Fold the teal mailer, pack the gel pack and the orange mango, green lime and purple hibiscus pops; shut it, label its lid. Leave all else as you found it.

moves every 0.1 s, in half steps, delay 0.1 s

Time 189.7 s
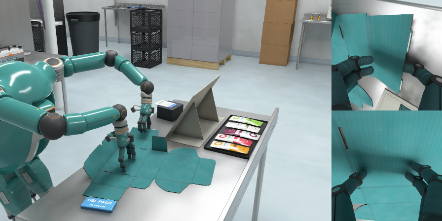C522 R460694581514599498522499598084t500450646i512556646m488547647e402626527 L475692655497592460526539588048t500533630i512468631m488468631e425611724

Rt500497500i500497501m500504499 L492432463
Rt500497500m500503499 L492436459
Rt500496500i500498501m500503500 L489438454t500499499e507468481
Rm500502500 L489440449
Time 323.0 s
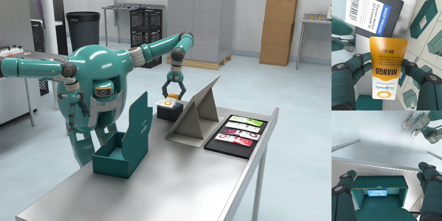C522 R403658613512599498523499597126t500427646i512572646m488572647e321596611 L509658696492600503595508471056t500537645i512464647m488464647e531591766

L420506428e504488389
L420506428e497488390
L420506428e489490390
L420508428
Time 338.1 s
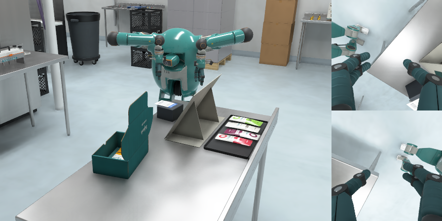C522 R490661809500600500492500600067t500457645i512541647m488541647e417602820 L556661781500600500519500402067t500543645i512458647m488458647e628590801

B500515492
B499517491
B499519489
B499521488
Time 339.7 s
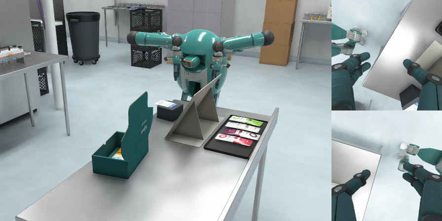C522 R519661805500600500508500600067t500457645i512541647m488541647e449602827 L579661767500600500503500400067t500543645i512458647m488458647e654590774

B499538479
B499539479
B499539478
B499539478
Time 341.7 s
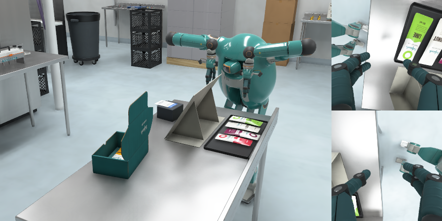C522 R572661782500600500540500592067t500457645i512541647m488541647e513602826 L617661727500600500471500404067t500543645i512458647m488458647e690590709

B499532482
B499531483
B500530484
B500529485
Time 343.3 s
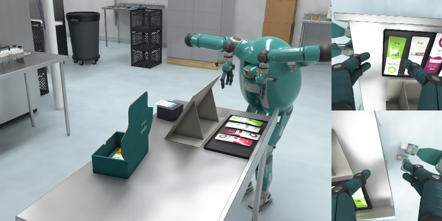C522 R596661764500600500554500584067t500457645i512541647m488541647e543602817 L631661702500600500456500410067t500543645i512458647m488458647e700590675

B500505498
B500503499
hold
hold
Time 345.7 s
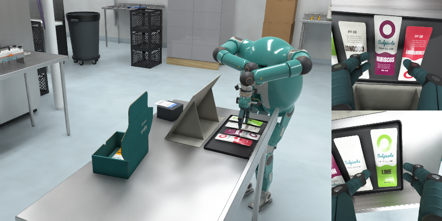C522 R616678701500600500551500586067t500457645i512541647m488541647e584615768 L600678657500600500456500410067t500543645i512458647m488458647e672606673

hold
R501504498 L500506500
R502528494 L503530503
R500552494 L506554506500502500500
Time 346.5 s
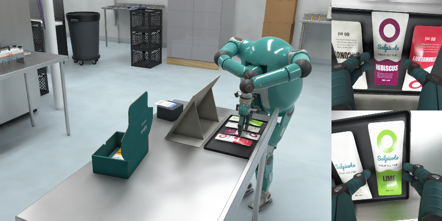C522 R616689700500600500551500586067t500457645i512541647m488541647e586621768 L601689658500600500455500411067t500543645i512458647m488458647e672610673

R498516495e508502496 L501518498
R499516497e506502496
R498510499
hold
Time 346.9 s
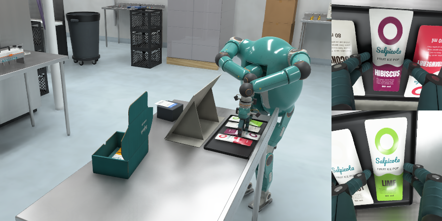C522 R616693699500600500551500586066t500459645i512541647m488541647e588622767 L601693658500600500454500411067t500543645i512458647m488459647e671612673

hold
Rt500498500
Rt500504500i500496500m500496500 Lt500496500i500504500m500504500
Rt500505500i500495500m500495500 Lt500495500i500505500m500505500
Rt500505500i500495500 Lt500495500m500505500
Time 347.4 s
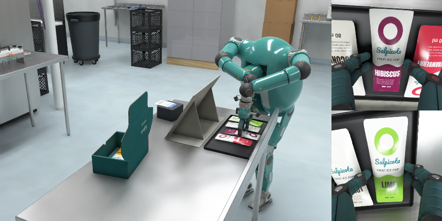C522 R616694699500600499551500586064t500460645i512541647m488541647e587623767 L601693658500600501455501411066t500542645i512459647m488459647e671612673

Rt500505500i500495500m500495500 Lt500495500i500505500m500505500
Rt500501500i500499500m500499500 Lt500495500i500505500m500505500
Rt500504499i500497499m500497499 Lt500501500i500505500m500501500
Rt500508499i500495499m500495499 Lt500499500i500501500
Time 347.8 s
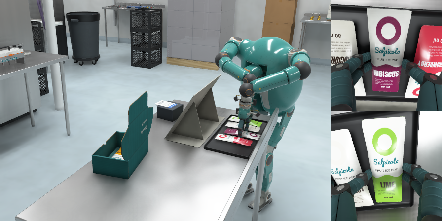C522 R616694699500600500551500586058t500463646i512537647m488538647e587623767 L602693658500600501454501411057t500538646i512463647m488464647e671612673

Rt500510498i500493499m500493499 Lt500495499i500503499m500504499
Lt500491499i500505499m500506499
Ri500492499m500492499 Lt500490498i500507499m500507499
Lm500507499
Lt500491499i500507499m500508499
R500496500 L500496500
R500482500 L500482500
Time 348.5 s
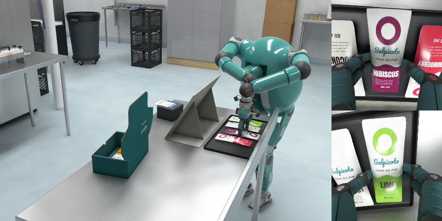C522 R616694699500600500551500586056t500464645i512537646m488537647e587623767 L602693658500600500454500411056t500537645i512464646m488464647e671612673

R500462500 L498460499
R501438503 L499436502
R502422507 L506424506e513456500
R504424523 L517426519
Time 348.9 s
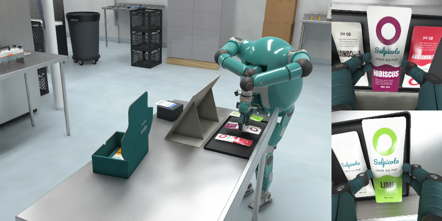C522 R616686699500600500551500586056t500464645i512537646m488537647e586619767 L601686658500600500454500411056t500537645i512464646m488464647e673609673

R509438546 L529440536
R511452570e449464530 L544454554
R513462586502500501500e444466537 L554466567
R513470594e444476542 L561472573
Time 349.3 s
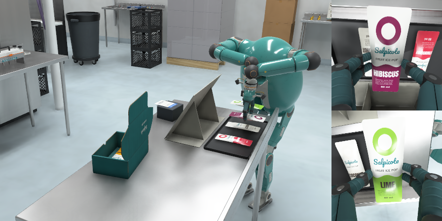C522 R618671710500600499551501586056t500464645i512537646m488537647e578610772 L609671667500600500454500411056t500537645i512464646m488464647e681600672

R509474593e448480543 L562474576
R493474589 L560470575
R479482588 L560474575
R462486586 L560474575
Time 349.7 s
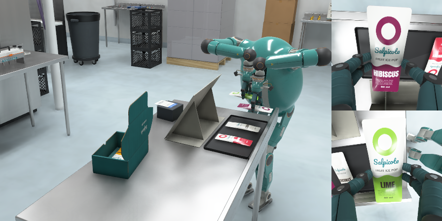C522 R618665730499600499551501586056t500464645i512537646m488537647e566605782 L622665684499600500455499411056t500537645i512464646m488464647e694594672

R448490583 L555476571
R443490581 L535484545
R443490581e448490585
R441490581e455486590 L500500500
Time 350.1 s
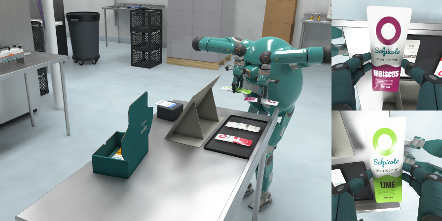C522 R607662749500600499551501586056t500464645i512537646m488537647e553604797 L632661696499600500455500411056t500537645i512464646m488464647e703592673

R445492576
R468496548
R490498516
hold
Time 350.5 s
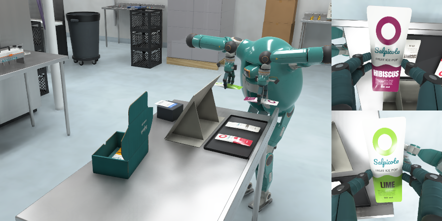C522 R598661762500600500551500586056t500464645i512537646m488537647e545602815 L632661696500600500455500411056t500537645i512464646m488464647e703592673

hold
R500500500
hold
hold
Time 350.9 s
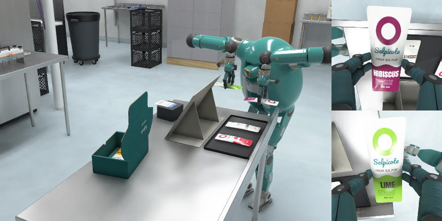C522 R598661762500600500551500586056t500464645i512537646m488537647e545602814 L632661695500600500455500411056t500537645i512464646m488464647e702592673

L499498502
Le497492503
hold
hold
hold
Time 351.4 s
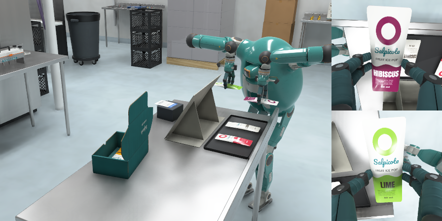C522 R598661761500600500551500586056t500464645i512537646m488537647e545602814 L632661696500600500455500411056t500537645i512464646m488464647e702591673

hold
B499497500
B499494500
B498491500
L499500502 B498488500
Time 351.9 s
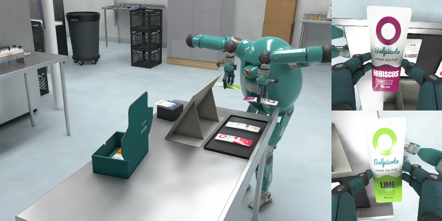C522 R597661763500600500551500586056t500464645i512537646m488537647e545602815 L631661697500600500455500411056t500537645i512464646m488464647e702591674

B497485500
B496482500
B495480500
B495478499
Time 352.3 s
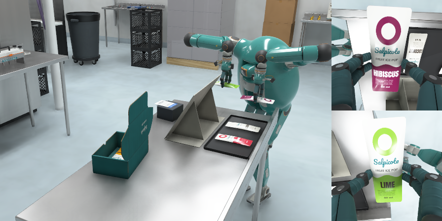C522 R594661769500600500551500586056t500464645i512537646m488537647e542602821 L628661703500600500455500411056t500537645i512464646m488464647e699591680

B495475499
B495473500
B494470500
B493468500
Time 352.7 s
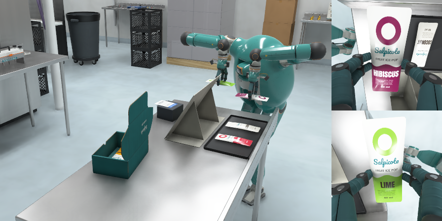C522 R589661779500600500551500586056t500464645i512537646m488537647e537602831 L622661713500600500454500411056t500537645i512464646m488464647e694591690

B493467500
B493466499
B492464499
B492463500
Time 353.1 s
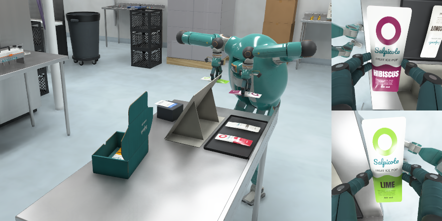C522 R582661793500600500551500586056t500464645i512537646m488537647e530602844 L615661727500600500454500411056t500537645i512464646m488464647e687591703

B492462500
B492461499
B491460499
B491460500
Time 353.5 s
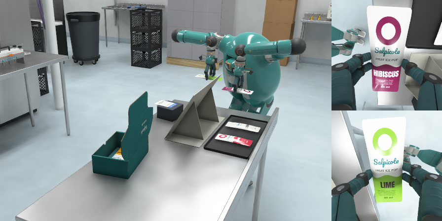C522 R574661808500600500552500586056t500464645i512537646m488537647e522602859 L607661742500600500454500411056t500537645i512464646m488464647e678591718

B492461500
B492461500
B492461499
B492462499
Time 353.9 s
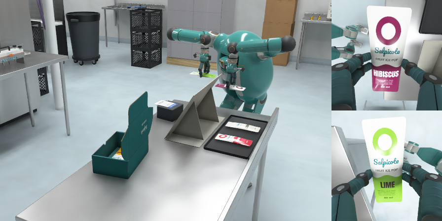C522 R565661824500600500552500586056t500464645i512537646m488537647e514602875 L599661758500600500454500411056t500537645i512464646m488464647e670591733

B492463499
B492464500
B493465500
B493467500
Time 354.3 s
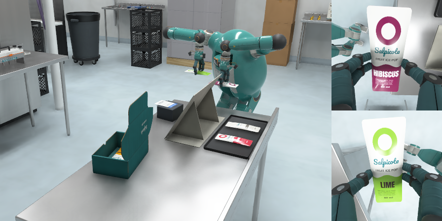C522 R558661839500600500552500586056t500464645i512537646m488537647e506602890 L591661773500600500454500411056t500537645i512464646m488464647e662591748

B493469500
B494471500
B494472499
B495475499
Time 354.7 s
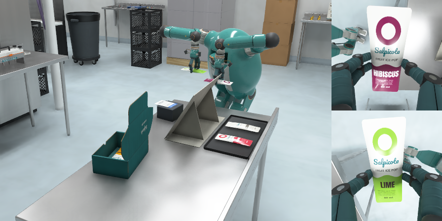C522 R552661850500600500552500586056t500464645i512537646m488537647e500602903 L585661784500600500454500411056t500537645i512464646m488464647e656591761

B495477500
B496480500
B496483500
B497486500
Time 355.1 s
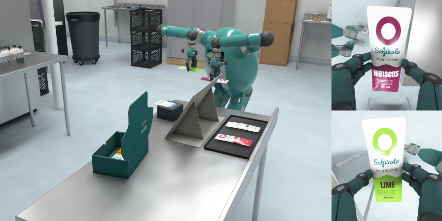C522 R547661860500600500552500586056t500464645i512537646m488537647e495602912 L580661794500600500454500411056t500537645i512464646m488464647e651591770

B498488500
B498491500
B499494500
hold
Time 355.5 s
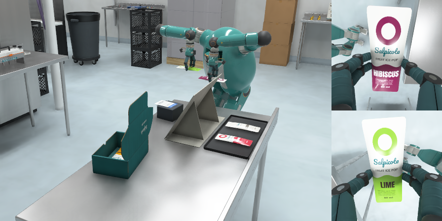C522 R545661864500600500552500586056t500464645i512537646m488537647e493602917 L578661798500600500454500411056t500537645i512464646m488464647e648591775

B501499500
B503498501
B505496503
B508494504
